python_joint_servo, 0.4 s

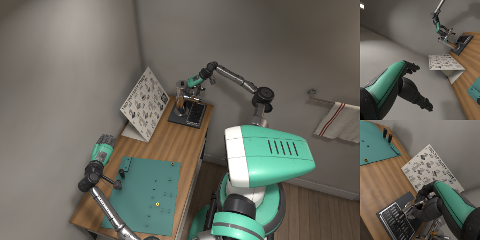R joints 91 101 -76 85 116 -71 -45, 409 -573 1031, 1 0 -100, 90 44 0, 28, tips 15 24 124, 24 67 125, 6 67 125, -10 41 65, -21 39 59. L joints 89 30 -57 66 122 -60 -76, 642 29 1162, 42 -50 -76, 14 86 -49, 96, tips 15 12 123, 21 -106 124, 4 -106 125, -13 -107 122, -28 -104 102. Torso joints 250. Base. Camera 169 502 2084, 18 -62 -76, -95 -30 2
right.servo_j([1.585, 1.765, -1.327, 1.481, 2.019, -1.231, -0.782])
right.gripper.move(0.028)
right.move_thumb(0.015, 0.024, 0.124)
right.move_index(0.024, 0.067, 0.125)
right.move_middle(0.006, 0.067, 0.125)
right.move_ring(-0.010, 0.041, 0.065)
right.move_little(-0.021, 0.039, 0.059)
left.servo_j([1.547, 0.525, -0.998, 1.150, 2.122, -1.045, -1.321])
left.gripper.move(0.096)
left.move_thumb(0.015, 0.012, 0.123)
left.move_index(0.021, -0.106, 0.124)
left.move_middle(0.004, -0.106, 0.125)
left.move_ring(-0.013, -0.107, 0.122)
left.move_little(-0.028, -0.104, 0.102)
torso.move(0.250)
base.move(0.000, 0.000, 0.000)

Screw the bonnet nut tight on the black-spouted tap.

right.servo_j([1.585, 1.762, -1.327, 1.480, 2.018, -1.230, -0.780])
right.gripper.move(0.008)
right.move_thumb(0.018, 0.058, 0.113)
right.move_index(0.022, 0.052, 0.121)
right.move_middle(0.006, 0.052, 0.120)
right.move_ring(-0.010, 0.041, 0.061)
right.move_little(-0.020, 0.039, 0.054)
left.servo_j([1.547, 0.523, -0.997, 1.145, 2.123, -1.047, -1.325])
